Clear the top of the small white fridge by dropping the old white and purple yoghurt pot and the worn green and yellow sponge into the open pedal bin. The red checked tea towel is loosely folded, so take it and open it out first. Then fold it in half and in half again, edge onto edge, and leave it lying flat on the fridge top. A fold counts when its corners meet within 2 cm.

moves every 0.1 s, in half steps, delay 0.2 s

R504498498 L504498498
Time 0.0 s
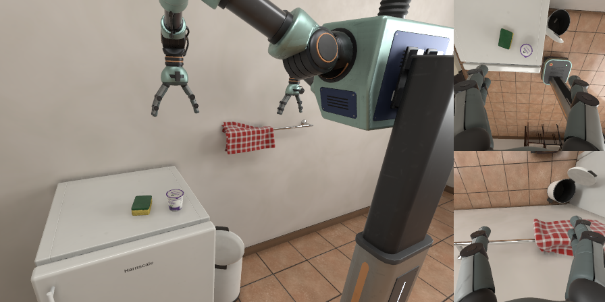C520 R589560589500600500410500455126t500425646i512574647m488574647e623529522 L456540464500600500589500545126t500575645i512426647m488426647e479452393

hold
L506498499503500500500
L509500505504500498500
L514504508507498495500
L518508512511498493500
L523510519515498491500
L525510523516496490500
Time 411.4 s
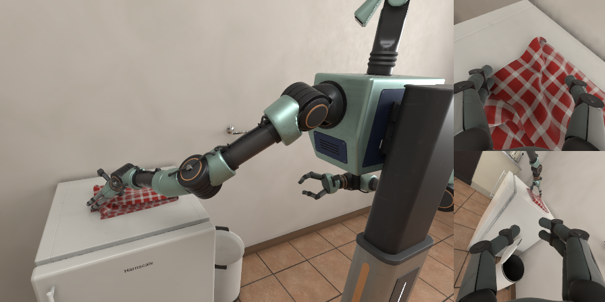C520 R586620482402512487482430569030t500476645i512523647m488523646e679590422 L383629465441562551547475585120t500569646i512433647m488432647e485571396

L511500483502500499500m500498499
L511500483
L510500481
L513500482m500498499
L513500482
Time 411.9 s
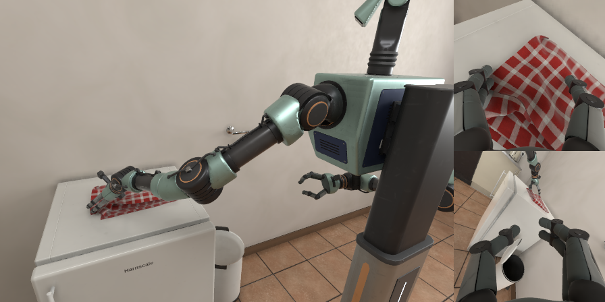C520 R586620482402512487482430569030t500476645i512523647m488523646e679590422 L385629461441562551547475585120t500569646i512433647m488432646e485570390

L512500484
L508500489
hold
Lm500498500
hold
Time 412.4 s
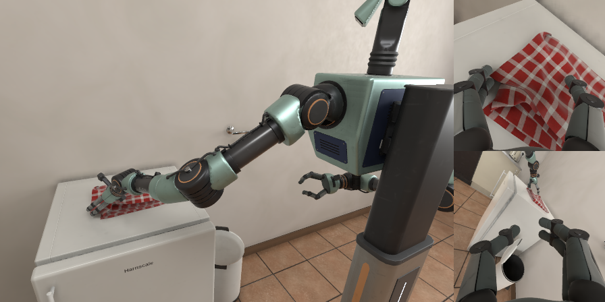C520 R586620482402512487482430569030t500476645i512523647m488523646e679590422 L387629457441562551547475585120t500569646i512433647m488432646e485569386

hold
L503486496
L502474495m500499500
L495468507
L489478522m500501500
L488494529m500502500
L490510528
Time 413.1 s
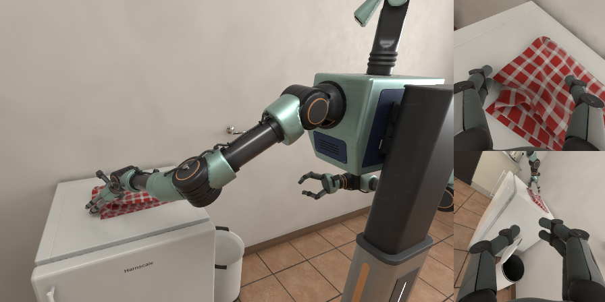C520 R586620481402512487482430569030t500476645i512523647m488523646e680590422 L386625458441562551547475585120t500569646i512433647m488430646e484567386

L496514518
L501512506
L504510498
L503508496
L504504498
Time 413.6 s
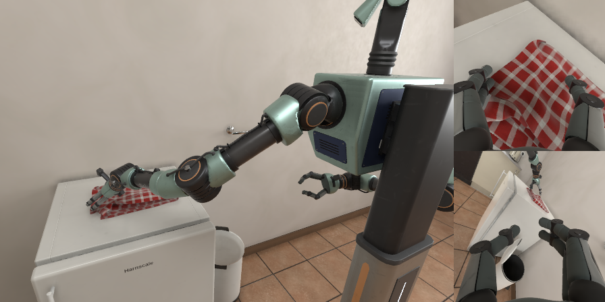C520 R586620482402512487482430569030t500476645i512523647m488523646e680590422 L384628463441562551547475585119t500569646i512433647m488432646e485570393

L504502500
L506500494
L509500488
L509500484m500499500
L511500483
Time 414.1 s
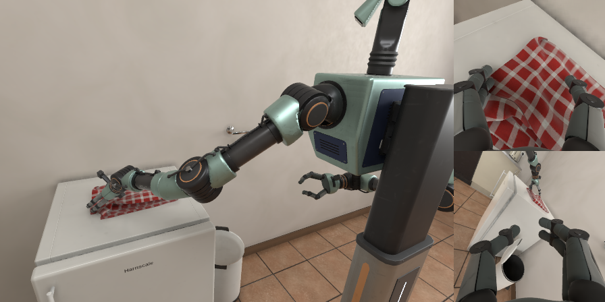C520 R586620482402512487482430569030t500476645i512523647m488523646e679590422 L385629462441562551547475585119t500569646i512433647m488433646e485570392

L511500483
L512500484
L512500484m500497500
L512500484
Lm500496500
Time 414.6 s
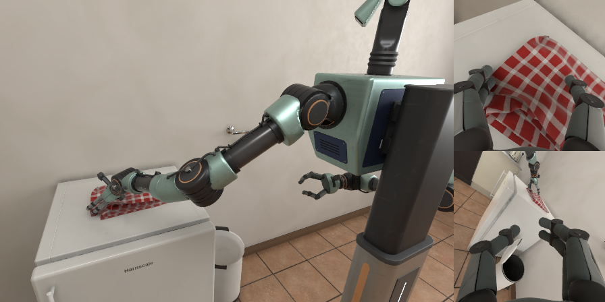C520 R586620482402512487482430569030t500476645i512523647m488523646e679590422 L387629458441562551547475585119t500569646i512433647m488434647e485569386

Lm500497499
hold
Lm500496498
L504500498
L503494496
L501486497
L500478500
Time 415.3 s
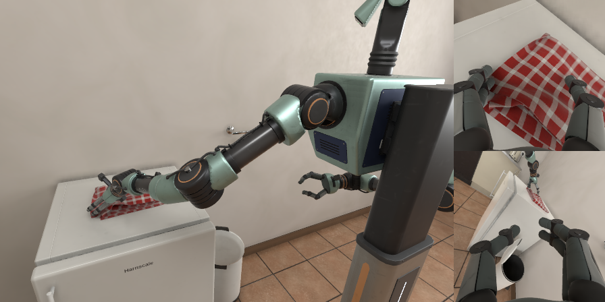C520 R586620482402512487482430569030t500476645i512523647m488523646e679590422 L388629457441562551547475585119t500569646i512433647m488432647e486568384

L501476502m500501500
L499472512498498501500m500502501
L492466523496496505500
L487466534495496507500
L484470543496496505500m500501500
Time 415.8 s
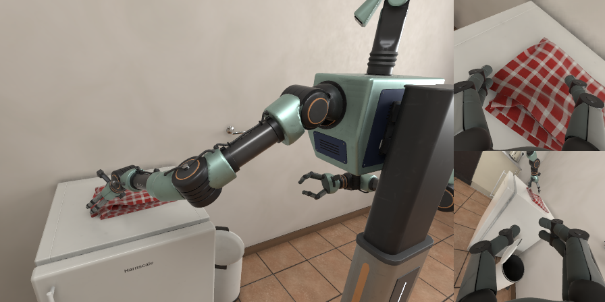C520 R586620482402512487482430569030t500476645i512523647m488523646e680590422 L387624458440562550546476585120t500569645i512433647m488431646e484566384

L482476546496494505500
L478480544494492506500
L476484545494492506500
L476486545496492505500
L487492530497496504500
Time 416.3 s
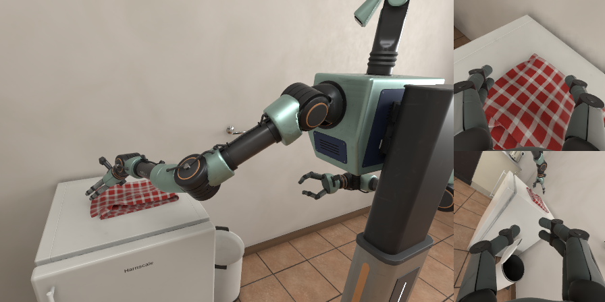C520 R586620482402512487482430569030t500476645i512523647m488523646e680590422 L381618469435562544543482589120t500569645i512433647m488432647e483570399

L497496511
hold
R503498496
hold
hold
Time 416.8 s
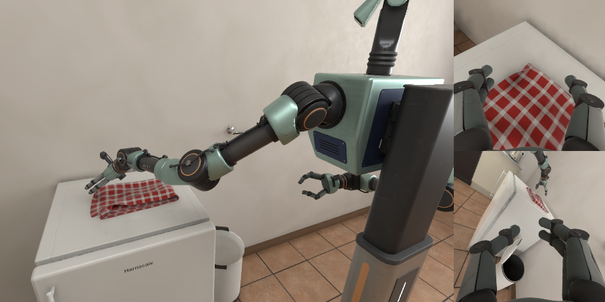C520 R586620482402512487482430569030t500476645i512523647m488523646e680590422 L378617474433561541541484590120t500569645i512433647m488432646e483570406

L503496501
hold
Re502508499 Le498508496
R504496498e505516497 Le496514493
Re507522496 Le494520489
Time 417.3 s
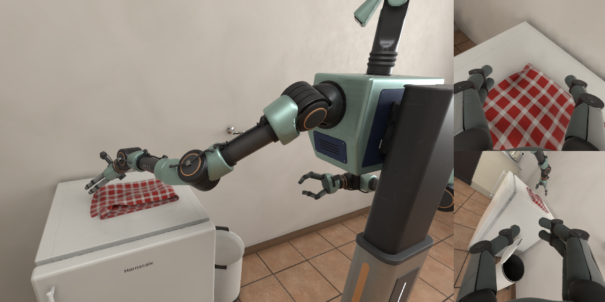C520 R586620482402512487482430569030t500476645i512523647m488523646e680591422 L378617474433561541541484590120t500569645i512433647m488432646e483570406

R502496499e505524497 L502494499e494520489
Re505526497 Le494522489
Re507530496 L502494499e493524488
Re510534497 Le493526488
Re511536499 Le492528489
